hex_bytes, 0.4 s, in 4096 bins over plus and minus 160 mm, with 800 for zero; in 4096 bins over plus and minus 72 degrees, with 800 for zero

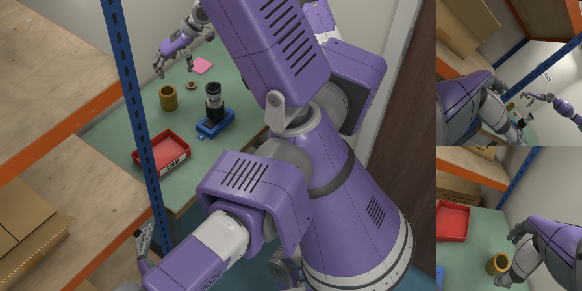R -160 996 1126, 0 100 0, -98 0 -21, 72, tips 15 3 124, 24 90 125, 6 90 125, -10 40 66. L -125 940 517, 47 3 88, 88 8 -47, 96, tips 15 12 123, 21 -106 124, 4 -106 125, -13 -107 122. Base. Camera 1170, -2 77 64, 100 3 0

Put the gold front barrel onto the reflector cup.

7208EA9378027F6630406800800800800800800800800800800800800800800800800800800000800800800800800800800800800800800800800800800
